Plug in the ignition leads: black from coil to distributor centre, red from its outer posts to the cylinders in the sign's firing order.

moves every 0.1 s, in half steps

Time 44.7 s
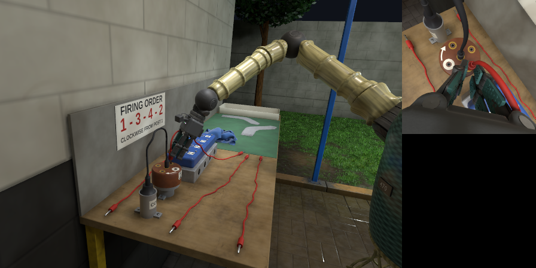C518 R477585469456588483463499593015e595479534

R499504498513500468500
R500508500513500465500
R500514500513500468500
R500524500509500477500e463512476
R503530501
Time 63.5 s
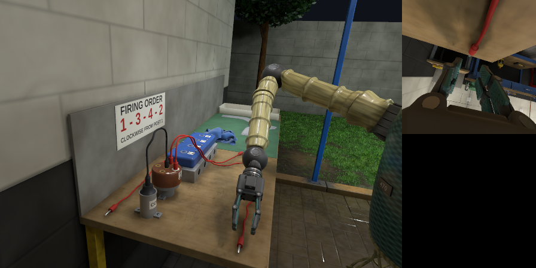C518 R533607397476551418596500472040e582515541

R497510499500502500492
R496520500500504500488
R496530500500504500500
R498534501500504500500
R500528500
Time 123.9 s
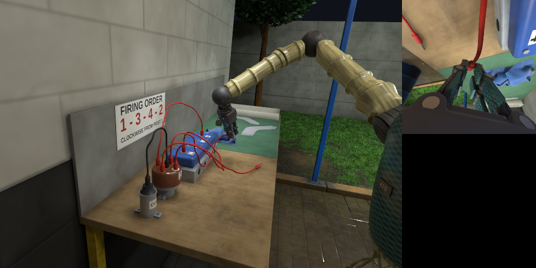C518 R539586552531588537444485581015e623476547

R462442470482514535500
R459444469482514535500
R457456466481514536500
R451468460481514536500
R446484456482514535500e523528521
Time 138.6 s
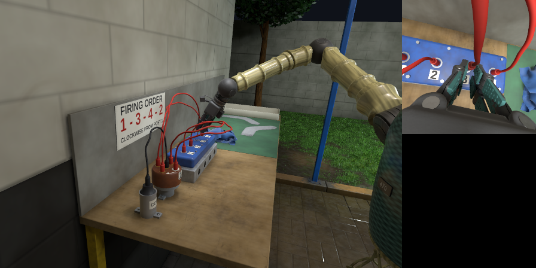C518 R501578538455587521540499592015e635483555

hold
hold
R499502498
R499506498499500498500
R498510497
R500514496
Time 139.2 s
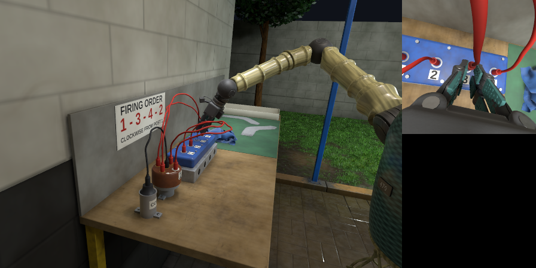C518 R501580538455587520540499592015e634484555

R501514497
R499512498
R499510498
R499508498
R502506499
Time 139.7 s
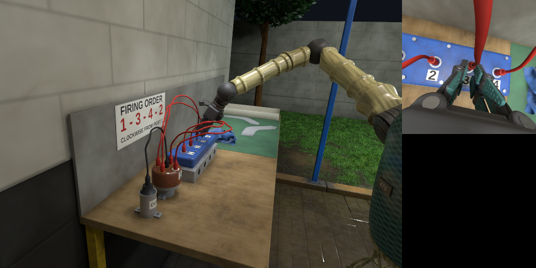C518 R501583538455587520540500592015e633484555

R502506499e500510504
hold
hold
hold
R502500499497502495500
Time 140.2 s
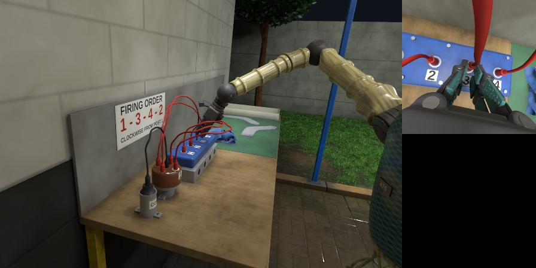C518 R501584538455587520540500592015e633485556

R502502499494502487500
R500504500491500479500
R500506500490500473500
R502510499490500473500
R502518499490500478500
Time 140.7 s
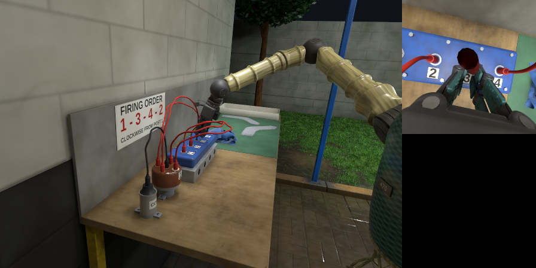C518 R500584538470594513540500592015e627484553

R502528499493500485500
R503538501
R504540500
R504550500e483520504
R504556500e483522504
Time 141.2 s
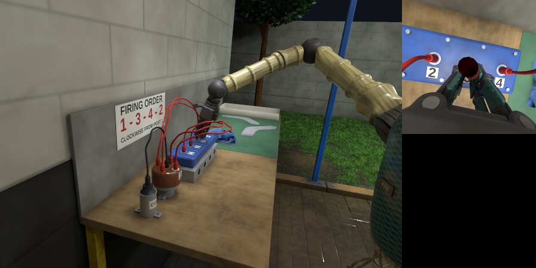C518 R500586538472595513540500591015e624484552

R503556498e481522503
R503544498
R504534500
R504526500
R504518500
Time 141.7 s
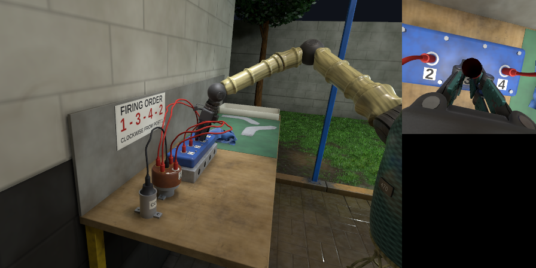C518 R500589538472595512541500591015e623486553

R504508500
R504500500
R503494498
R503490498500500496510
R503488498501500497507
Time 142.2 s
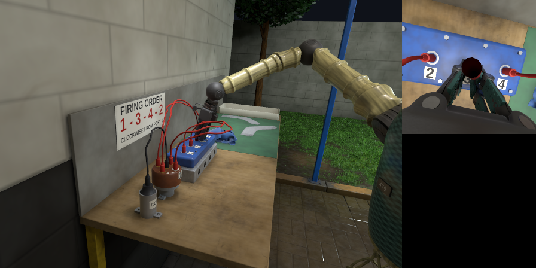C518 R500589538476596510540500592022e623485552

hold
hold
hold
R505494497
R510484494
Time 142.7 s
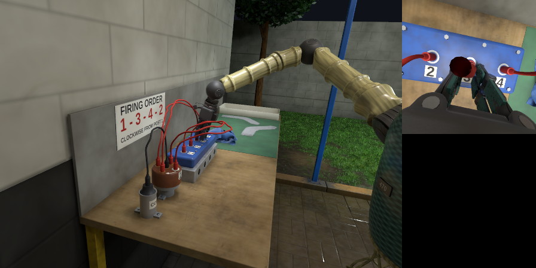C518 R501587538476597511540500592022e624485552

R520470490e526496507
R525460487e536494508
R529452486e540490507
R532448484500500500510
R537446481
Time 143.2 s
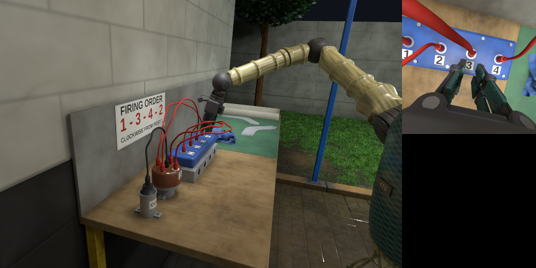C518 R507578536476596511540500592022e633482554

R544446479500500500538
R548446479e555494508
R548448479499502498536e550498508
R537458481
R525474487
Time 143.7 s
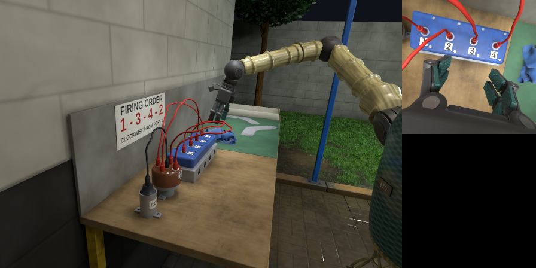C518 R519564530475596510541501591081e646480556

R512488492
hold
R502498499
hold
hold
R499500498
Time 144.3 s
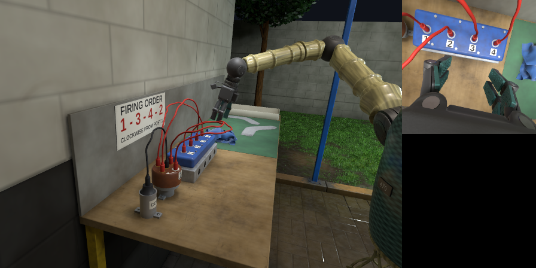C518 R521561529476597510541500591080e648480556

hold
hold
hold
hold
hold
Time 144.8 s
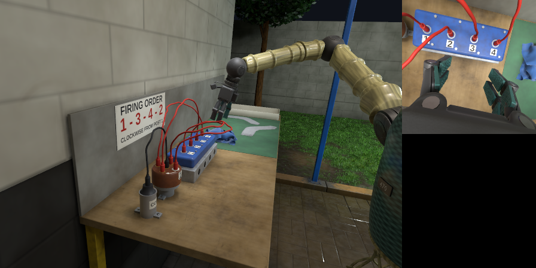C518 R521562529476597510541500591080e648480555

hold
hold
hold
hold
hold
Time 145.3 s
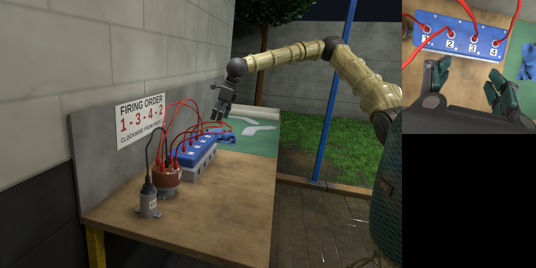C518 R521562529476597510541500591080e648480555

done
